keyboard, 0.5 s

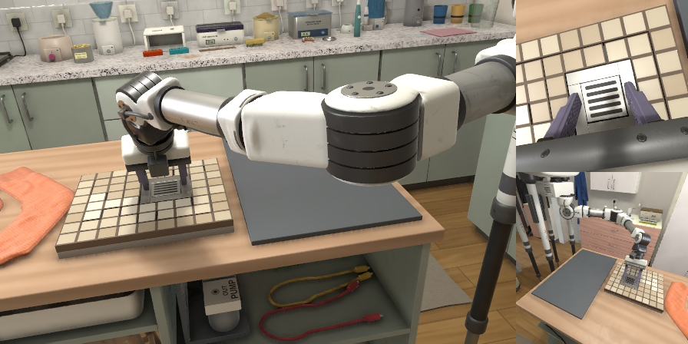R -200 383 736, -9 87 48, 98 0 19, 61. Base. Camera 426, -2 45 89, 100 5 0

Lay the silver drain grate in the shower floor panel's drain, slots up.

> d7 r47 s2 z40
